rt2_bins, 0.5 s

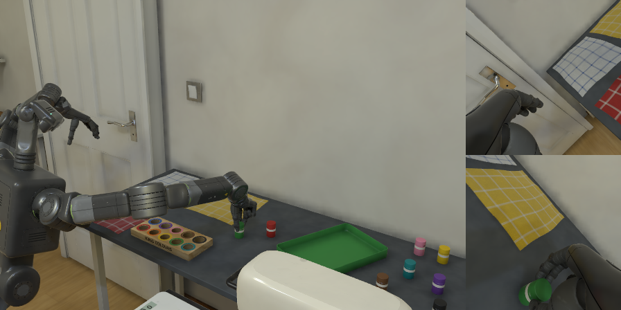R 576 -507 48, 0 -1 -100, 92 39 0, 25, tips 16 26 124, 24 67 125, 6 66 125, -10 40 62, -21 39 56. L 419 201 244, 0 0 -100, -100 10 0, 96, tips 15 12 123, 21 -106 124, 4 -106 125, -13 -107 122, -28 -104 102. Base. Camera -482 -1438 831, 69 63 -35, 67 -74 0

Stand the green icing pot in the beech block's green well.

0 128 128 135 128 128 128 227 128 130 128 128 127 128 127 127 127 128 129 125 127 129 126 128 128 128 128 128 128 0 128 128 128 128 128 128 128 128 128 128 128 128 128 128 128 128 128 128
